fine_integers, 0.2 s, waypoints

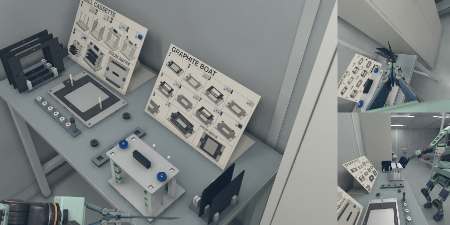R 532 -151 206, 69 -55 -47, -72 -45 -53, 0. Base. Camera 146 -544 1135, 59 39 -70, 56 -83 1
53197,-15104,20637,21229,-16463,16043,0,0,0,0

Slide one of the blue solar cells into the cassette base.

51869,-13254,21267,19325,-20825,14976,32,33,5,-1
